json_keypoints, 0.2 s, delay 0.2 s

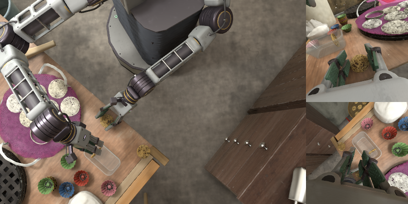R 511 -540 167, 47 13 -88, -52 -76 -39, 22. L 433 -478 30, 14 -88 -46, -99 -15 0, 53. Camera 560 -324 1061, -9 5 -99, 52 86 0
{"right": {"points": [455.0, -555.1, 272.4, 521.9, -524.1, 175.5, 500.1, -555.7, 159.3]}, "left": {"points": [416.9, -372.7, 84.9, 397.1, -483.7, 30.0, 469.3, -472.6, 30.1]}}

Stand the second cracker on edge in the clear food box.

{"right": {"points": [453.7, -564.1, 273.0, 518.5, -518.3, 180.5, 500.3, -550.4, 161.2]}, "left": {"points": [419.5, -369.5, 109.7, 401.4, -482.5, 58.9, 472.0, -470.7, 57.8]}}
